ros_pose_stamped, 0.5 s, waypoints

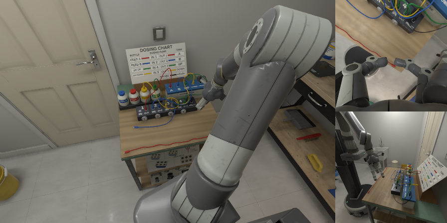R 453 -337 993, 21 6 -97, 31 -95 0, 15, tips 0 -20 158, 30 124 157, 0 18 160, -30 124 158. Base. Head -28 50. Camera 8 121 1665, 57 -30 -77, -46 -89 0
pose: {position: {x: 0.4534, y: -0.3372, z: 0.9927}, orientation: {x: -0.982, y: -0.154, z: -0.112, w: 0.015}}
gripper: {position: 0.0150}
thumb: {thumb_x: 0.0000, thumb_y: -0.0204, thumb_z: 0.1576}
index: {index_x: 0.0303, index_y: 0.1244, index_z: 0.1569}
middle: {middle_x: 0.0000, middle_y: 0.0179, middle_z: 0.1598}
ring: {ring_x: -0.0303, ring_y: 0.1238, ring_z: 0.1579}
base: {forward: 0.0000, left: 0.0000, turn_left: 0.000}
head: {pan: -0.480, tilt: 0.878}

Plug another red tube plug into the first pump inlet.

pose: {position: {x: 0.3901, y: -0.3753, z: 0.9629}, orientation: {x: -0.898, y: -0.439, z: 0.006, w: -0.003}}
thumb: {thumb_x: 0.0000, thumb_y: -0.0208, thumb_z: 0.1576}
index: {index_x: 0.0303, index_y: 0.1248, index_z: 0.1567}
middle: {middle_x: 0.0000, middle_y: 0.0183, middle_z: 0.1597}
ring: {ring_x: -0.0303, ring_y: 0.1252, ring_z: 0.1565}
